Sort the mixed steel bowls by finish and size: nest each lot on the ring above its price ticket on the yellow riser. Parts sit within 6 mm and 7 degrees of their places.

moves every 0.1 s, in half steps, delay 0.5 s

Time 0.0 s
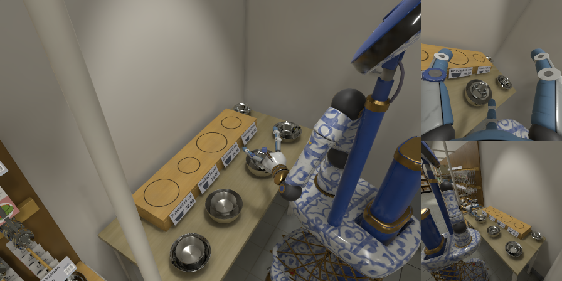C540 R545698475481507598598498519142t500418647i571541647m429541647e597626436

hold
Rt500506500i495497500m505497500
R500498500t500512500i490494500m510494500
Rt500511500i490494500m510494500
Rt500509499i491495499m509495499
Rt500506500i491495500m509495500
Rt500505500i490495500m510495500
Rt500506500i490494500m510494500
Rt500507500i490494500m510494500
R495504503497498499500t500508500i490494500m510494500
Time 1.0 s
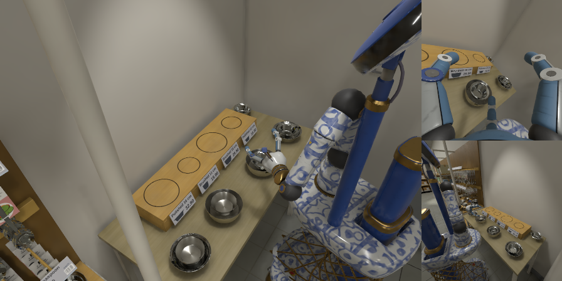C540 R545697475481507598598498519124t500430647i560535647m440535647e597626436

R484514508491496501500t500508500i490494500m510494500
R468528512483492503500t500508500i490494500m510494500
R454540516477488505500t500508500i490494500m510494500
R441550519470484504500t500508500i489494500m511494500
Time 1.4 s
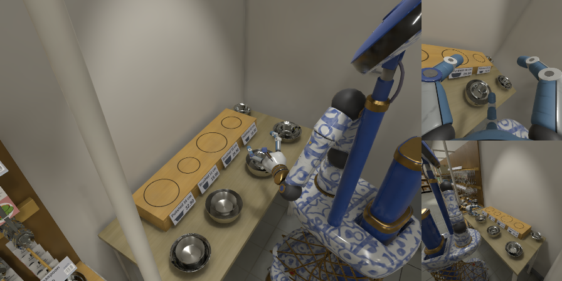C540 R545697475481507598598498519101t500438647i549528647m451528647e597626436

R431560518463480504500t500511500i489494500m511494500
R425566515458476504500t500512500i489494500m511494500
R422568510454472505500t500512500i489494500m511494500
R423568504448470503500t500512500i495497500m505497500
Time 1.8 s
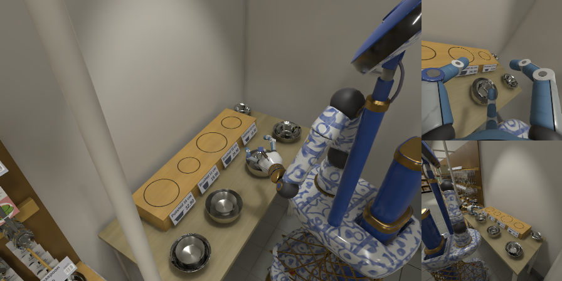C540 R539702477477515596597501524076t500448647i537521647m463521647e596626437

R430566496446470500500t500513500i495497500m505497500
R440562490445468498500t500513500i496498500m504498500e499494529
R455556483444468496500t500503499i494496498m506496498
R472546477445470494500t500501500i499499500m501499500
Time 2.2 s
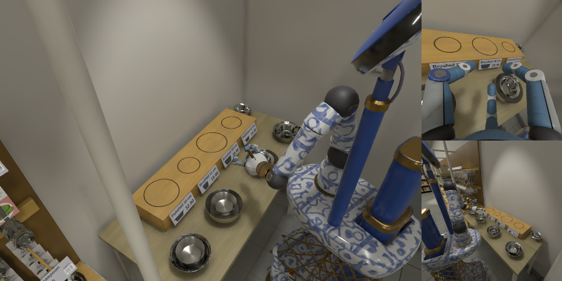C540 R524717480463539584593512536048t500461647i525514647m475514647e593626441

R487536475445472491500t500502500i499499500m501499500
R502528473449474489500t500509497i492495496m508495496
R514520473453476488500t500501500i501500500m499500500
R522512475455478487500t500501501
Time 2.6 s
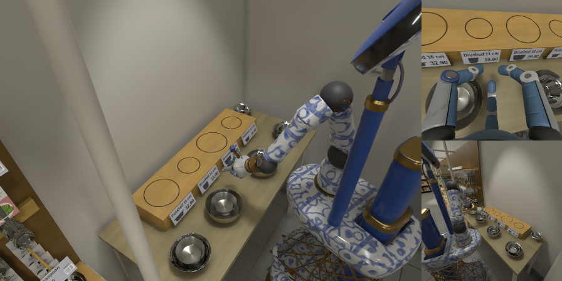C540 R509732478448567553584528547028t500476647i518511647m482511647e591625447

R529504478461482486500
R534500482468486486500m498502501
R531498486475488489500
R523498491481492493500
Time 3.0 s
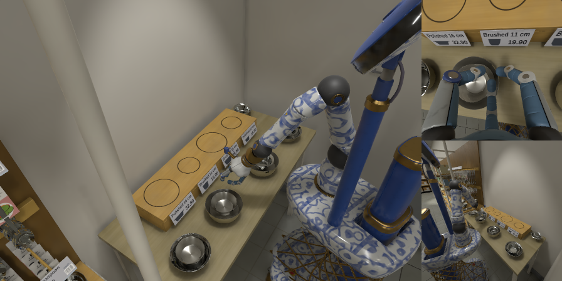C540 R507741471448584513577540549017t500481645i513507645m487507645e590624454

R513498494488496496500
R505498497493498497500
R502500499
hold
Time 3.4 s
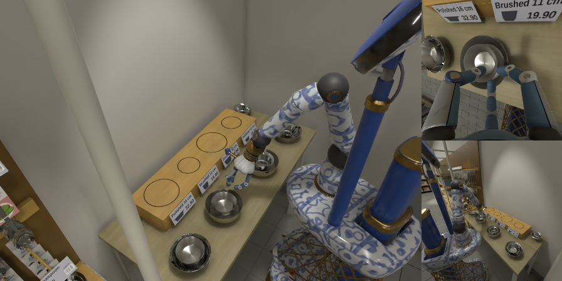C540 R514742465456589484576546546024t500480647i517509646m483510647e591623457

hold
R507518500t500502500i499500500m501499500
R513538499t500504499i497499499m503498499
R512554497t500507497i492496497m508495497
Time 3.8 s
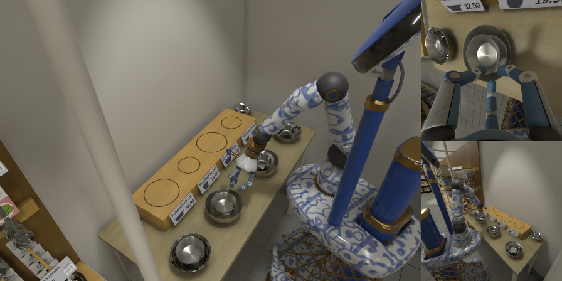C540 R517741464460588476576547545024t500480647i517510646m483510647e591623459

R506560494t500501500i499500500m501500500
R494546490
R483530487t500497501
R480518486m498501501
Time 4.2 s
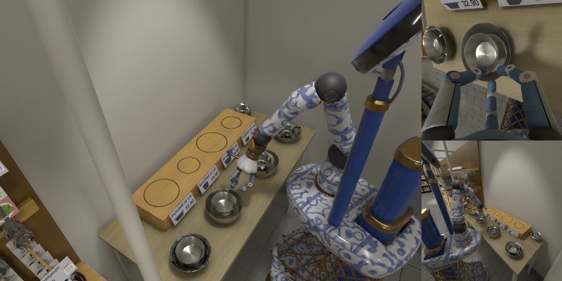C540 R518744464460588476576547545023t500481647i517510646m483510647e590624459

R477514486
R478514487
R481512488
R488510491
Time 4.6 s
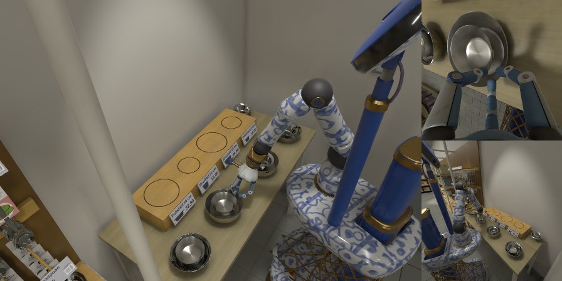C540 R518755462459588476576547545018t500483646i515509646m486509646e580628458

hold
hold
hold
Rt500508500i494496500m500501500
